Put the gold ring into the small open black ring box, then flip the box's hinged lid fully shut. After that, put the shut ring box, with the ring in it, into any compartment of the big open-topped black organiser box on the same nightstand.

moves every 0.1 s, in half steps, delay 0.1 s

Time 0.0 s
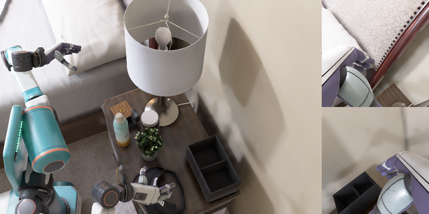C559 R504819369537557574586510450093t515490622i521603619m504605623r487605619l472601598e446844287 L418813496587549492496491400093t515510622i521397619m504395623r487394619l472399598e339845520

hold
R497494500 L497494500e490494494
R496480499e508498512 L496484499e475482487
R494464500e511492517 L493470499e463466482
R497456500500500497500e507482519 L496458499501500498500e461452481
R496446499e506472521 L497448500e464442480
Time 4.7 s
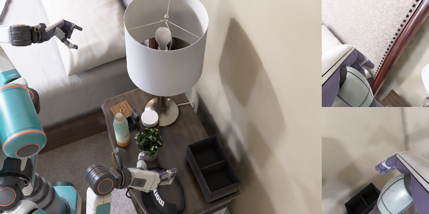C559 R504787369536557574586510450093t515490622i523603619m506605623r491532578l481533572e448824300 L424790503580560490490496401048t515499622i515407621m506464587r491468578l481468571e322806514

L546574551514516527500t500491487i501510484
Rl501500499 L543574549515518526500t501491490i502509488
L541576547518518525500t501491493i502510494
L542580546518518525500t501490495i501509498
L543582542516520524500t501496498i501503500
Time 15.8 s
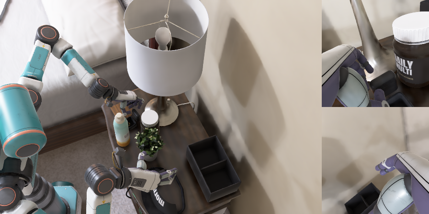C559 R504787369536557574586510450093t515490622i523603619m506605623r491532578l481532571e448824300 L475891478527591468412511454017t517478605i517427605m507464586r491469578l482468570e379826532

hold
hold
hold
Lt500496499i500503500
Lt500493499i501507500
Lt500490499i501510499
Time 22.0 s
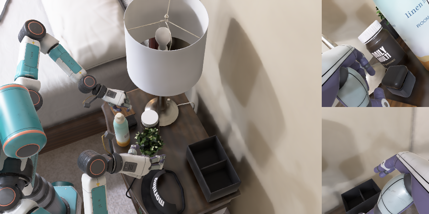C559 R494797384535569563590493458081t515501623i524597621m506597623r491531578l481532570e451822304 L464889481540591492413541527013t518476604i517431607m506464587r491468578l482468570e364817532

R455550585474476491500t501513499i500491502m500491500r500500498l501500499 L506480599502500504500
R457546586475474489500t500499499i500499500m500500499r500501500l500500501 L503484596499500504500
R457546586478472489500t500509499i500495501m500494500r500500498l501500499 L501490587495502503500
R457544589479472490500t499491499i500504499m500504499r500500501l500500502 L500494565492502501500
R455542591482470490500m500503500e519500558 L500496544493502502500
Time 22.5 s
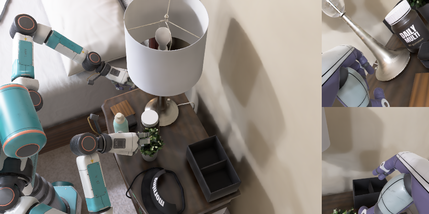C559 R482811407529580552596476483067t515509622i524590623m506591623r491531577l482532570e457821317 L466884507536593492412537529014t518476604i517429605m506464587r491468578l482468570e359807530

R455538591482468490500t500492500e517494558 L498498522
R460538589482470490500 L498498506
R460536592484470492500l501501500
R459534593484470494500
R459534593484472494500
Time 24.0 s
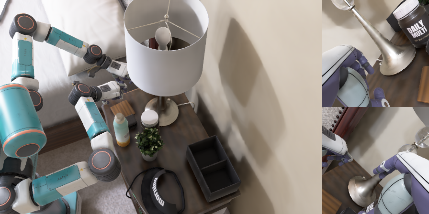C559 R457855476523596512579474555077t515502622i524593622m506594623r491531578l482532570e456811379 L465883513535593489412537529014t518476604i517429605m506464587r491468578l482468570e359806530

R528602498479518488500e484600541
R530594489481518489500e481606529
R530582486482518490500e479600519
R523564488486514491500e480578512
R516542490491508495500e485552506
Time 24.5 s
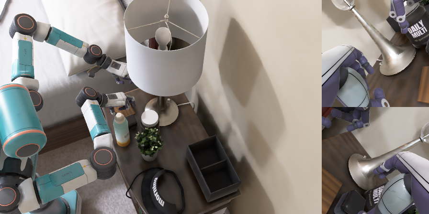C559 R464881475533594488585476547077t515502622i524593622m506594623r491531578l482532570e451836389 L465883513535593489412537529014t518476604i517429605m506464587r491468578l482468570e359806530

R507518495495504496500e490526502
R501506498
L500500500
hold
hold
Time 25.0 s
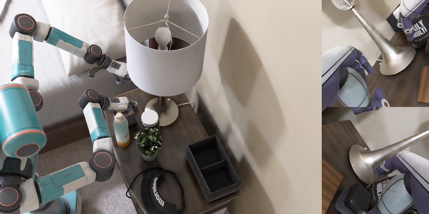C559 R467887473535592483586476544077t515502622i524593622m506594623r491531578l482532570e449843390 L465883513535593489412537529014t518476604i517429605m506464587r491468578l482468570e359807530

hold
hold
R498496499
hold
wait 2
R503516500500502500500e494520500
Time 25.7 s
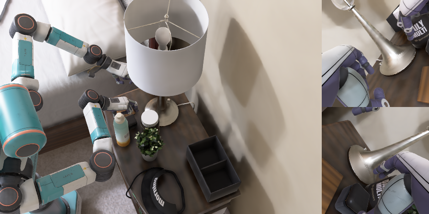C559 R466887473535592483586476544077t515502622i524593622m506594623r491531578l482532570e449843390 L466883513535593489412537529014t518476604i517429605m506464587r491468578l482468570e359807530

R506534500e488542498
R506542500500502500500e484550497
R505540497e484550492
R504536495e484548492
R505530497e486540491
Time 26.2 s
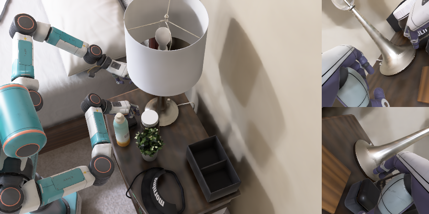C559 R468896473534592482587476543077t515502622i524593622m506594623r491531578l482532570e446853389 L465883513535593489412537529014t518476604i517429605m506464587r491468578l482468570e359806530

R504516498e491524495
hold
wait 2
Rt500502500i500498500m500498500
Rt500505500i500495501m500495500
Rt500509500i500492501m500491500
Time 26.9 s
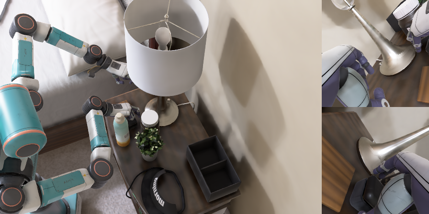C559 R469899473535592482587476543076t515502622i524593622m506594623r491531578l482532570e444858388 L465883513535593489412537529014t518476604i517429605m506464587r491468578l482468570e359807530

Rt500511500i500490501m500490500
Rt500509500i500489500m500489500
Rt500506500i500490500m500493500
Rt500494500i500504500m500495500
Rt500499500i500502500m500499500
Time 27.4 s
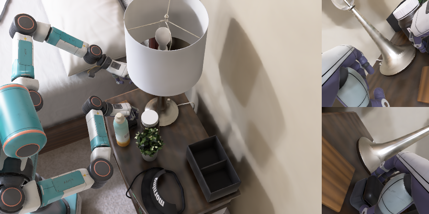C559 R469899473535592482587476543054t515512622i524580623m506580623r491531578l482532570e444858388 L465883513535593489412537529014t518476604i517429605m506464587r491468578l482468570e359807530

Rt501508499i500498500m500497499r500499497l501499498
Rt501516498i499491500m500493498r500499496l501499496
Rt501516498i499492500m500491498r500499496l502499496
Rt501517497i499490499m500487497r500499496l502500496
Rm500488498r500499496l502500496
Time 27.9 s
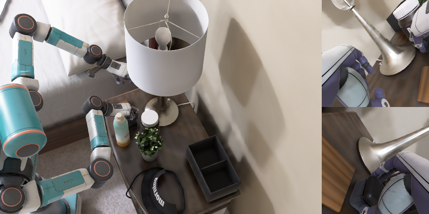C559 R469899473535592482587476543052t515512622i523580623m506579623r492530575l482531567e444858388 L465883513535593489412537529014t518476604i517429605m506464587r491468578l482468570e359807530

Rr500499496l501499496
Ri500494500r500499496l501499496
R498498499t500518497r500499496l500499496
R494480500
R489458504502498501500r500499496l500500498
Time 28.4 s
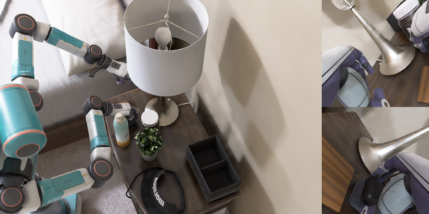C559 R468899473534592482587476543051t515512623i524579623m506578623r492529570l484530560e444858388 L465883513535593489412537529014t518476604i517429605m506464587r491468578l482468570e359807530

R476436506506490502500
R465420507512484502500r500500496l500501498
R460410508516478503500e524468484
R455406510517474504500e534442481
R456404505519474503500r500501497e541416477
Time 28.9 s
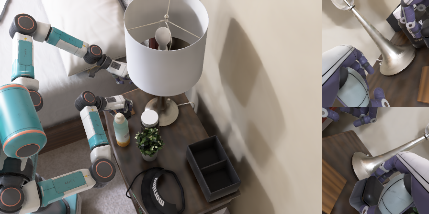C559 R461881475534594494582474551051t515512623i524578623m506577623r492528566l483531557e448853386 L465883513535593489412537529014t518476604i517429605m506464587r491468578l482468570e359807530

R456402500520474504500e539402472
R461400494520474504500e536396463
R466400487519472503500e531392453
R474402478519472503500e526390438
R483402467519474503500e519404427
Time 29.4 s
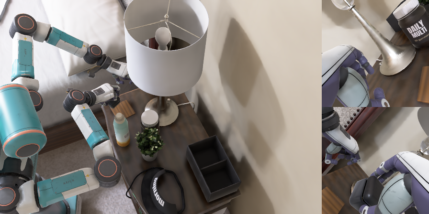C559 R450854476531593519568464564051t515512623i524578623m506577623r492529564l483531556e458827377 L466883513535593489412537529014t518476604i517429605m506464587r491468578l482468570e359807530

R494406454519478503500e518446413
R509412442517482501500e516480406
R528424432513486497500e511490400
R542438425509490495500e504492396
R551452423e498494397
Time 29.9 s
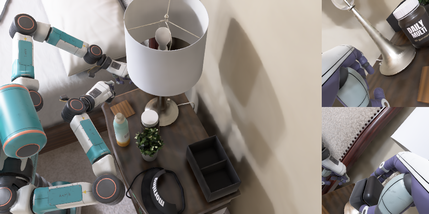C559 R450830463525589539554454570051t515512623i524578623m506577623r492529564l483531556e462812353 L466883513535593489412537529014t518476604i517429605m506464587r491468578l482468570e359807530

R561466424501500496500e493498400
R570478428497502495500e488500412
R576488431495504493500e483500423
R581498437494506495500
R586506444491508495500
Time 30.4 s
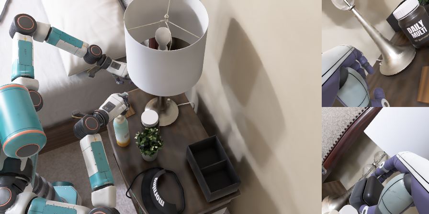C559 R468821442529587540551451570051t515512623i524578623m506577623r492529564l483531556e459812327 L465883513535593489412537529014t518476604i517429605m506464587r491468578l482468570e359807530

R591516451488508495500
R592522459488508495500
R592528465490508497500e494506482
R593534471488508495500
R593536476488506495500
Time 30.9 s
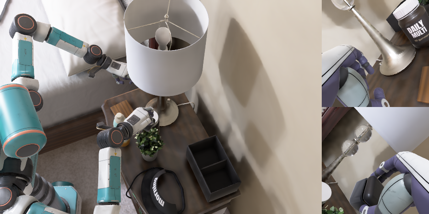C559 R493826429534589529555456571051t515512623i524578623m506577623r492529564l483531556e456814317 L466883513535593489412537529014t518476604i517429605m506464587r491468578l482468570e359807530

R591542482488506498500
R591546488488506498500
R591548490488504498500e511510530
R589550494488504498500e511508533
R588550495488504498500e514512543
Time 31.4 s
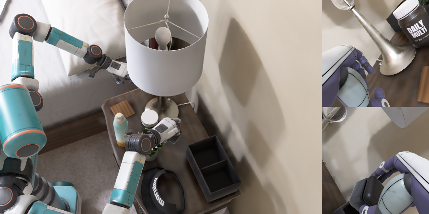C559 R519839423537591517557463573051t515512623i524578623m506577623r492529564l483531556e458818321 L466883513535593489412537529014t518476604i517429605m506464587r491468578l482468570e359807530

R587554499488504498500e513516550
R587556502490502497500e512518554
R584558505490502497500
R584558505490502499500
R579556509490502499500
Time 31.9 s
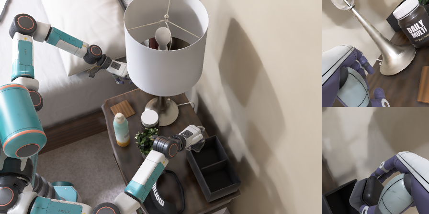C559 R543854422539592506559470575051t515512623i524578623m506577623r492529564l483531556e462822335 L466883513535593489412537529014t518476604i517429605m506464587r491468578l482468570e359807530

R570550509493502499500
R553538508494500498500
R536524504496500499500
R516510503
R503502503
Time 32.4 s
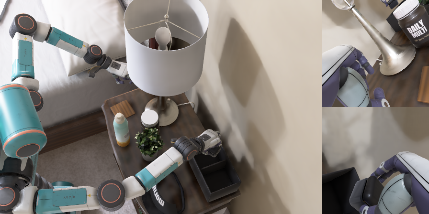C559 R560866423538592499560476576051t515512623i524578623m506577623r492529564l483531556e462827357 L466883513535593489412537529014t518476604i517429605m506464587r491468578l482468570e359807530

hold
hold
hold
R500498500
Re498518506
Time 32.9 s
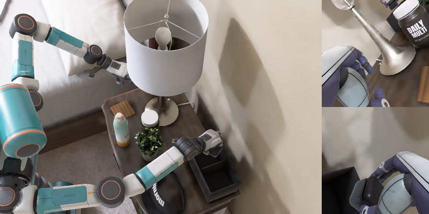C559 R561867424538592499560476576051t515512623i524578623m506577623r492529564l483531556e462828359 L465883513535593489412537529014t518476604i517429605m506464587r491468578l482468570e359807530

Re496528507
Re495528509
Re495524512
Re495524512
Re494522513
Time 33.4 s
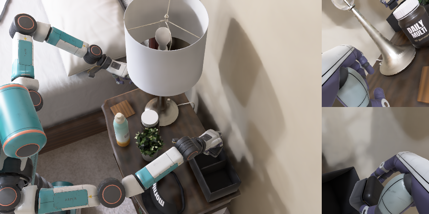C559 R561867424538592499560476576051t515512623i524578623m506577623r492529564l483531556e461834361 L465883513535593489412537529014t518476604i517429605m506464587r491468578l482468570e359807530

Re494520516
R500496500e493520518
Re492518516
Re492516519
Re491514524
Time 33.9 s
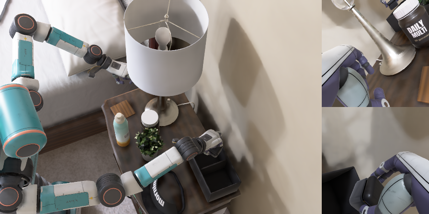C559 R561867424538592499560476576051t515512623i524578623m506577623r492529564l483531556e459839365 L466883513535593489412537529014t518476604i517429605m506464587r491468578l482468570e359807530

Re492514522
R500500500498500499500e492512522
Re491510524
R498508499
R497528500500496500500
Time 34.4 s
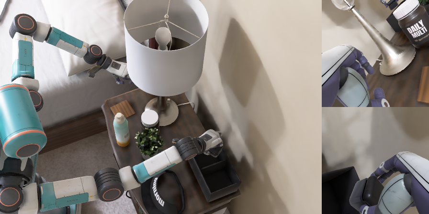C559 R561867424539592499560476577051t515512623i524578623m506577623r492529564l483531556e457843371 L466883513535593489412537529014t518476604i517429605m506464587r491468578l482468570e359807530

R500546500e499508492
R500562500500496500500e500508487
R500568500e501510490
R499570502e498510496
R500564500e499504502
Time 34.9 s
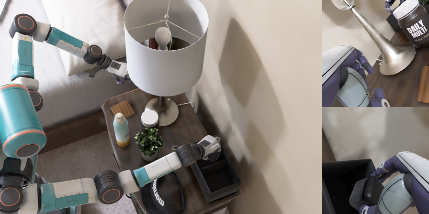C559 R561883424538592500557476578051t515512623i524578623m506577623r492529564l483531556e457845370 L466883513535593489412537529014t518476604i517429605m506464587r491468578l482468570e359807530

R498556499e498498509
R498544499e500492513
R500530500e500482518
R498522499
R496520502
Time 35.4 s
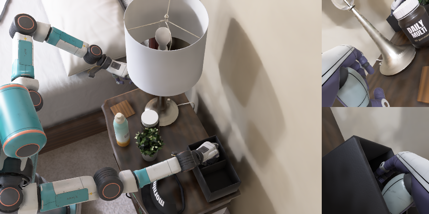C559 R561895424538592500557476578051t515512623i524578623m506577623r492529564l483531556e456844373 L466883513535593489412537529014t518476604i517429605m506464587r491468578l482468570e359807530

R496514499
hold
hold
Rt501516497i500494499m499490498
Rt501508499i500497500m500495499r500500499
Rt501500500i500501500m501500500r500500499
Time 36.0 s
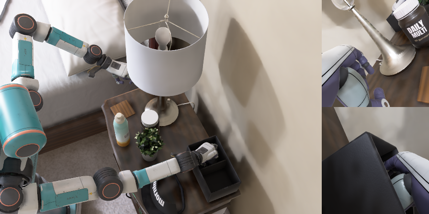C559 R560898424539592500557476578051t514512623i524578623m506578623r492529564l483531556e456845373 L465883513535593489412537529014t518476604i517429605m506464587r491468578l482468570e359807530

Rt500499500m500501500r499500500
R500502500t500499500r499500500
Rt500499500i500501500m499500500r500500499
Rt500498500m500501500r500500499
Rt500495499i500504500m500504499
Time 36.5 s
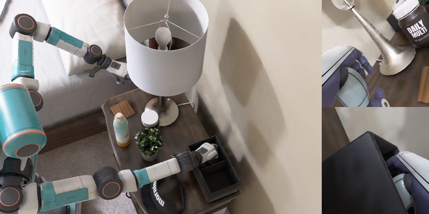C559 R560898424538592500557476578055t514510623i524581623m506580623r492529564l483531556e456844374 L465883513535593489412537529014t518476604i517429605m506464587r491468578l482468570e359807530

Ri500504500
Rt501498500i500503500m500504500r500500503l500500502
Rt501502500r500501505l500500505
R503486500t501503500r500501505l500500510
R504466498t500503500l500500506
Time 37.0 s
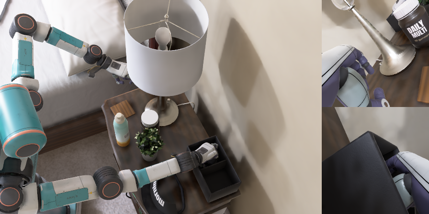C559 R560898424538592500557476578064t515506622i524585623m506585623r492529567l483531558e456844374 L466883513535593489412537529014t518476604i517429605m506464587r491468578l482468570e359807530

R503446500t500502500r499501503l500501508e509506468
R500434497r499501503e512498458
R497420500r499501503l500501506e515480460
R497412500r500501503l500501502e517462464
R500412500i500501500r500500502l500501502e516452472
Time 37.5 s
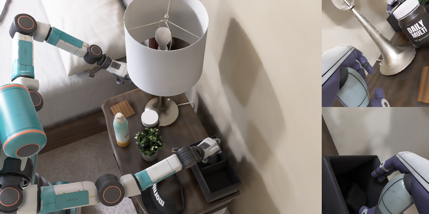C559 R561883424539592500557476578061t515509622i524585623m506585623r491531575l482531568e458843366 L466883513535593489412537529014t518476604i517429605m506464587r491468578l482468570e359807530

R500416500r500500502l501501502e514448480
R499430502e507456488
R498448499
R498472499
R500488500
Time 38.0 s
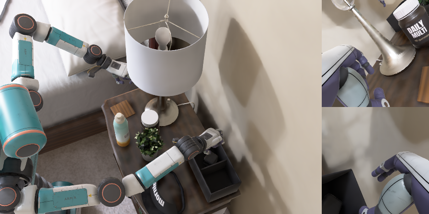C559 R561863424538592500557476578061t515510622i524586623m506585623r491531578l482532570e461831361 L465883513535593489412537529014t518476604i517429605m506464587r491468578l482468570e359807530

hold
hold
hold
hold
hold
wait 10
